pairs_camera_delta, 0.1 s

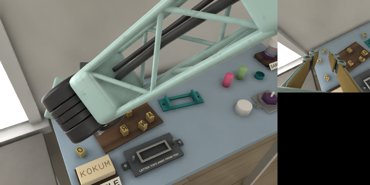R -164 29 715, -22 2 98, 94 27 21, 42. Camera 717, 3 -68 -73

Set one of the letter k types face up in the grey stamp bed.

position x=-45 y=+17 z=+36 rotation rx=+10.1 ry=+2.2 rz=-14.0
